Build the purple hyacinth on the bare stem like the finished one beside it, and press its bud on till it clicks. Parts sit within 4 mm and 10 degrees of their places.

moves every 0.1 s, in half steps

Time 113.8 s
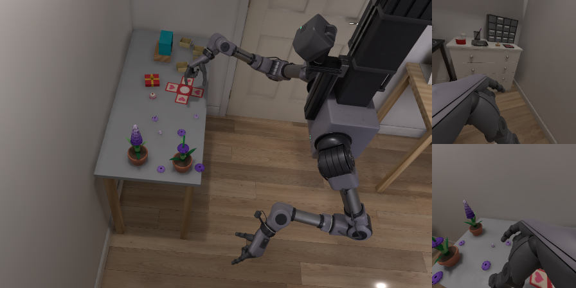C553 R511822586504577436400508503045t515505624i524587626m505544574r489540566l473537559e611809604 L559855393434574513510491599072t515512623i526396624m505456574r489460566l473462559e674822407

B503458417
B503459419
B503460421
B502461423
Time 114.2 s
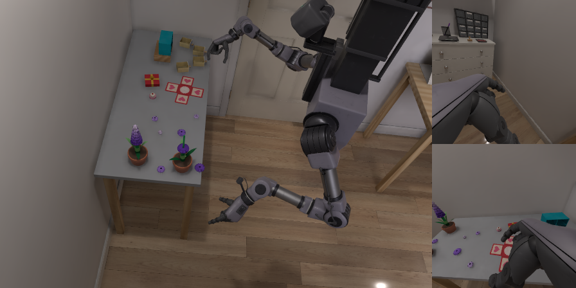C553 R538822631489577437404508527045t515505624i524587626m505544574r489540566l473537559e640809626 L539854433439574528533492594072t515512623i526396624m505456574r489460566l473462559e655822420

B502465431
B502469437
B503474447
B502478457
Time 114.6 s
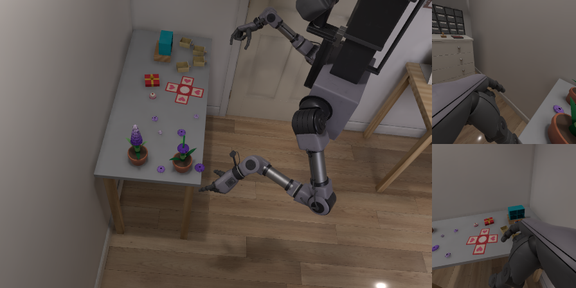C553 R564822659479577439410508542045t515505624i524587626m505544574r489540566l473537559e665809637 L532855463445574537548491588072t515512623i526396624m505456574r489460566l473462559e642822432

B502484469
B501490480
hold
hold
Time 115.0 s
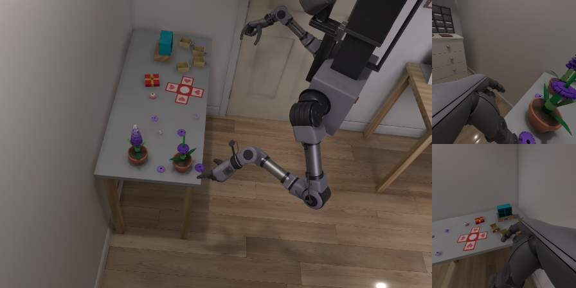C553 R578822671474577441413508549045t515505624i524587626m505544574r489540566l473537559e675809640 L530855478448574542555491583072t515512623i526396624m505456574r489460566l473462559e639822437

hold
hold
hold
L493514517t500498500i499506501
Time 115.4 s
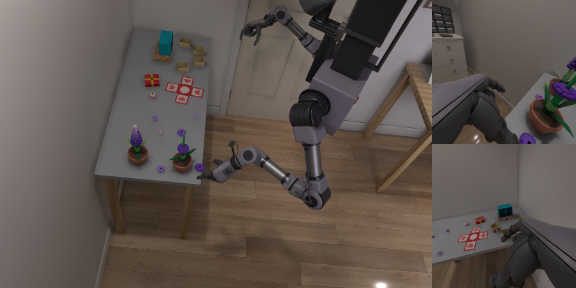C553 R578822670474577441413508549045t515505624i524587626m505544574r489540566l473537559e674809640 L530855477448574542555491583072t515512623i526396624m505456574r489460566l473462559e639822436

L487528534498500499500t500495501i499510501
L484548558496502499500t500492501i499511501
L487562569494506500500t500492501
L489562562494506500500t500493500i500505500
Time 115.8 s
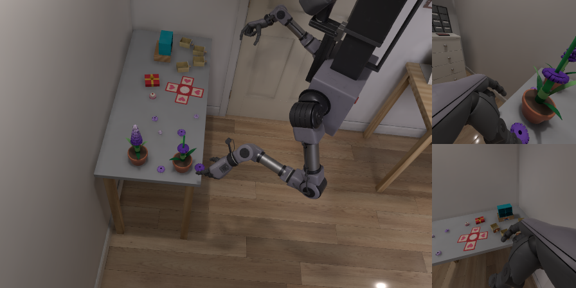C553 R578822670474577441413508549045t515505624i524587626m505544574r489540566l473537559e674809640 L527863487449576541556493583057t515504624i525408626m505456574r489460566l473462559e640830455

L493548542496504499500t500495500
L497526518t500495500i500502500
Lt500493500i500506500
Lt500498500i500501500
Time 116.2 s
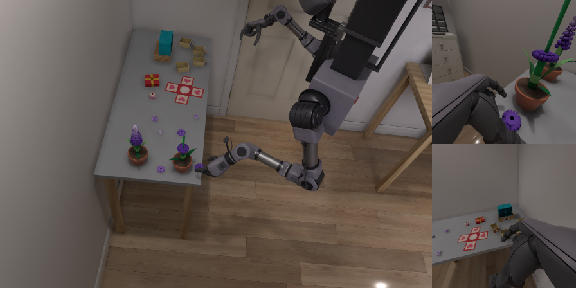C553 R578822670474577441413508549045t515505624i524587626m505544574r489540566l473537559e674809640 L526870493450577540557495582048t515497624i524412626m505456574r489460566l473462559e640832463

Li500499500
hold
hold
L499500497
hold
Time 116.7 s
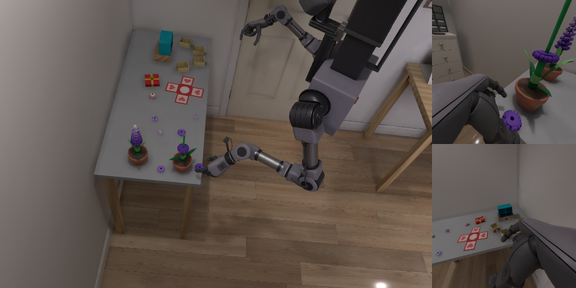C553 R578822670474577441413508549045t515505624i524587626m505544574r489540566l473537559e674809640 L526870493450577540557494582048t515497624i524411626m505456574r489460566l473462559e640832463

hold
hold
L494518505t500498500i500502500
L489538509t500495500i500505500
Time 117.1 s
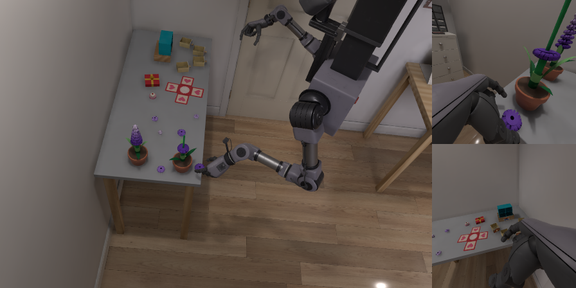C553 R578822670474577441413508549045t515505624i524587626m505544574r489540566l473537559e674809640 L525872493450577540557494582047t515496624i524412626m505456574r489460566l473462559e640832463

L488546511
L491542510t500495500i500505500
L494528506t500496500i500505500
Lt500496500i500505500
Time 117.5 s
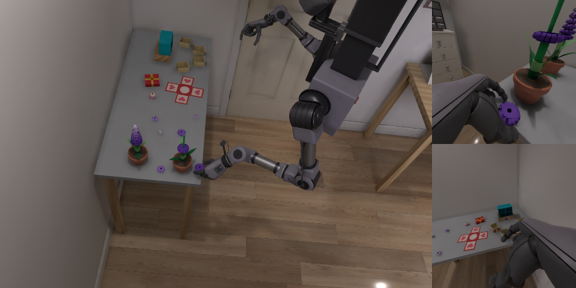C553 R578822670474577441413508549045t515505624i524587626m505544574r489540566l473537559e674809640 L524879495450577540557495582038t515490624i524419626m505456574r489460566l473462559e637833465

Li500505500
Lt500497500i500505500
Lt500497500i500505500
Lt500497500i500505500
Lt500501500i500501500
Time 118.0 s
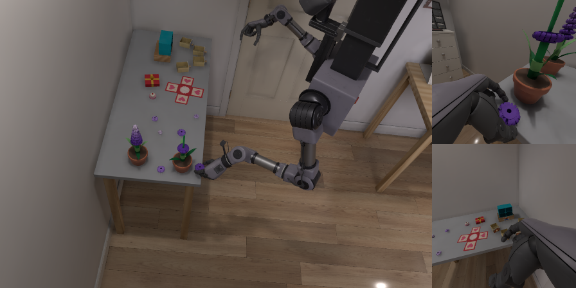C553 R578822670474577441413508549045t515505624i524587626m505544574r489540566l473537559e674809640 L524879495450577540557494582032t515487624i523425626m505456574r489460566l473462559e637833465

Lt500496500i500504499m500500499
L500498500t500491499i499508498m500500497r500500497l500500498
L501484498t500488499i499510498
L504466495t501488499m500500497r500500497l500500497
